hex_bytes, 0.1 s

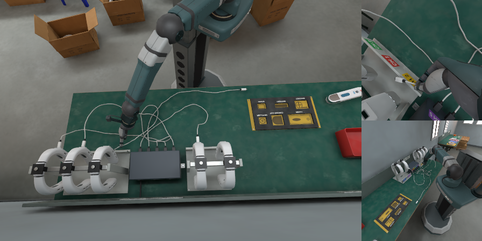R -331 919 199, -23 47 -85, -25 82 52, 0, tips 15 39 125, 17 48 125, 6 44 69. Base. Camera 989, -3 94 33, 100 3 0

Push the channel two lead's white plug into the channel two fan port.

80D80F7A17F481A80CFFF8008008008008008008008007F3800800800
